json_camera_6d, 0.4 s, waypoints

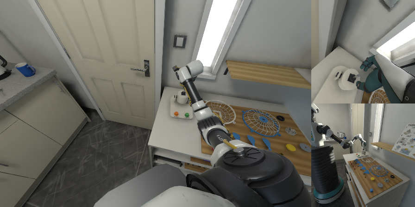R 214 -131 794, 0 67 75, 25 -72 64, 40, tips 15 19 124, 24 74 125, 6 74 125, -10 40 66, -21 40 59. Base. Head -26 47. Camera 705, 0 -67 -74
{"arm": {"position": [0.214, -0.131, 0.794], "rotation": [-0.969, -0.187, 0.163, 0.248, -0.723, 0.645], "gripper": 0.040, "thumb": [0.015, 0.019, 0.124], "index": [0.024, 0.074, 0.125], "middle": [0.006, 0.074, 0.125], "ring": [-0.010, 0.040, 0.066], "little": [-0.021, 0.040, 0.059]}, "base": [0.000, 0.000, 0.000], "head": [-0.455, 0.822]}

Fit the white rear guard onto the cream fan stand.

{"arm": {"position": [0.225, -0.127, 0.784], "rotation": [-0.995, -0.067, 0.074, 0.099, -0.722, 0.685], "gripper": 0.032, "thumb": [0.015, 0.024, 0.124], "index": [0.024, 0.073, 0.125], "middle": [0.006, 0.072, 0.125], "ring": [-0.010, 0.040, 0.065], "little": [-0.021, 0.039, 0.060]}, "base": [0.000, 0.000, 0.000], "head": [-0.455, 0.821]}
